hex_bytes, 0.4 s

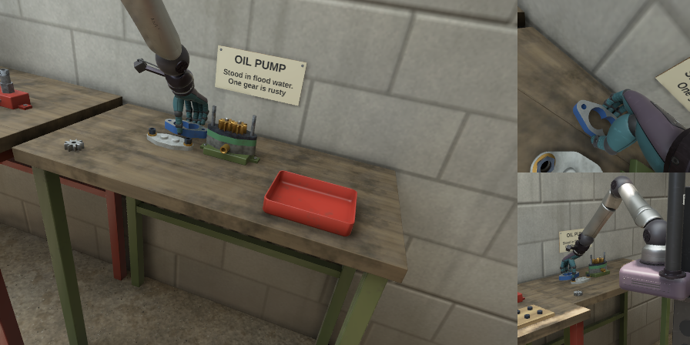R -164 369 909, 0 100 0, 25 0 97, 51, tips 16 15 124, 21 81 125, 4 81 125, -12 79 122, -27 76 109. Base. Camera 389, 7 47 88, 99 -14 0

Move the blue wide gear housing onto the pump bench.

7FC8048188008008009DE7E16E68A68098AE83580586E81D8028257FF800800800800800800
